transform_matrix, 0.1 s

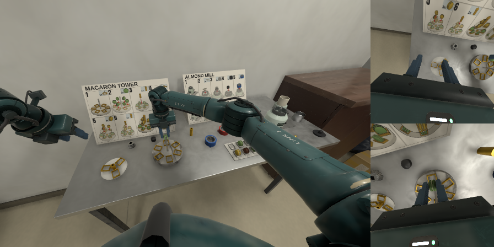R 557 12 76, -2 -1 -100, 9 -100 1, 20. L 478 315 193, 47 0 -88, 0 -100 0, 49. Base. Camera 114 -14 503, 76 -13 -63, -17 -99 0
right matrix: 0.996 0.093 -0.017 0.557 0.093 -0.996 -0.012 0.012 -0.018 0.011 -1.000 0.076; gripper: 0.020
left matrix: 0.884 -0.001 0.467 0.478 0.000 -1.000 -0.002 0.315 0.467 0.002 -0.884 0.193; gripper: 0.049
base: 0.000 0.000 0.000

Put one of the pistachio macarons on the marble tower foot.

right matrix: 0.995 0.102 -0.017 0.555 0.101 -0.995 -0.013 0.012 -0.018 0.011 -1.000 0.062; gripper: 0.019
